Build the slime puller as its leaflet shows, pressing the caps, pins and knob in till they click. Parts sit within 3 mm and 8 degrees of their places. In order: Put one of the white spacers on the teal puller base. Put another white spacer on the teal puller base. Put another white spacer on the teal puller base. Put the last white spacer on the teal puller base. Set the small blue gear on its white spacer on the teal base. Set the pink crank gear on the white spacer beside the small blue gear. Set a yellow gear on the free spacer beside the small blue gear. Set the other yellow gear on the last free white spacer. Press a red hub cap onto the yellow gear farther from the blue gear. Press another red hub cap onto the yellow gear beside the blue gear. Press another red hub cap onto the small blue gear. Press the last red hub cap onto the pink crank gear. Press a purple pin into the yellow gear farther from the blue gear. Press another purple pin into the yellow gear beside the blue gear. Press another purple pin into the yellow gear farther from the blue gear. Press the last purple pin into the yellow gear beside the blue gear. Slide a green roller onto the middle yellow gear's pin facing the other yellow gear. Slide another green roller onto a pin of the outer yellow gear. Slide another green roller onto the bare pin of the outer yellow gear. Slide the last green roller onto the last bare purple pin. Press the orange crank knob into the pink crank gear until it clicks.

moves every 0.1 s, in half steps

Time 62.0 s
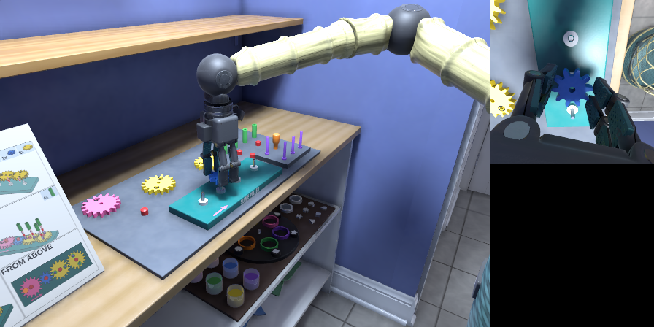C527 R486605441501600501561500420055e597527482

R498506499
R498510499
R498510499
R500510500
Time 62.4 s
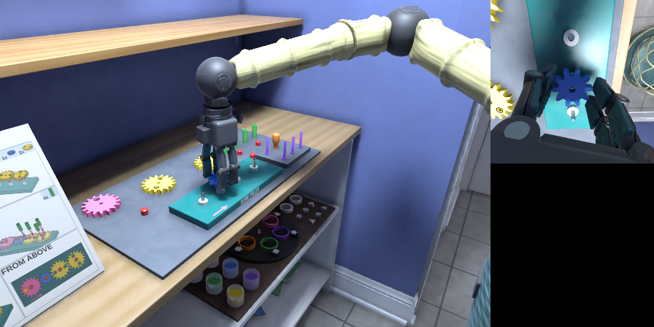C527 R486606441501600501561500420055e596528482

R500512500
R498514499e499516504
R498510499e498514503
R498508499e499508502
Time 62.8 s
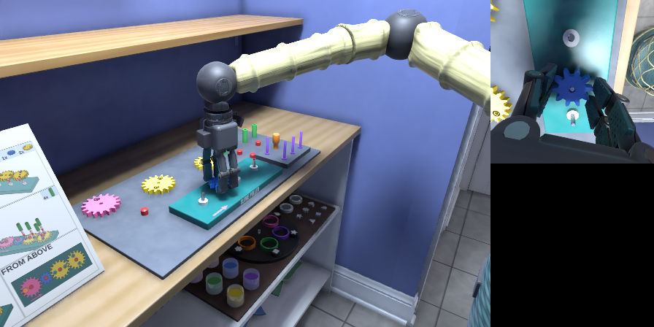C527 R486609441501600500561500420055e596530483

R498510499e502502501
R498510499
R498508499
R498506499
